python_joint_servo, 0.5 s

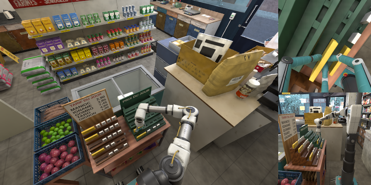R joints 73 66 -92 110 -106 73 46, 438 -278 111, 7 1 -100, -100 0 -7, 9, tips 0 -13 199, 7 6 200, -8 6 200. Torso joints 463. Base. Camera 44 -50 1185, 56 -33 -76, -51 -86 0
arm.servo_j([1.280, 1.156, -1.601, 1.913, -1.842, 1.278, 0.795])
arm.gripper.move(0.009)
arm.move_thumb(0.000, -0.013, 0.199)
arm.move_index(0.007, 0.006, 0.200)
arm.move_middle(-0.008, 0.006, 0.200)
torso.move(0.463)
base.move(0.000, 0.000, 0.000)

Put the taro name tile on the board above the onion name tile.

arm.servo_j([1.260, 1.147, -1.607, 1.883, -1.835, 1.256, 0.768])
arm.gripper.move(0.000)
arm.move_thumb(0.000, 0.005, 0.193)
arm.move_index(-0.006, -0.007, 0.193)
arm.move_middle(0.003, -0.007, 0.194)
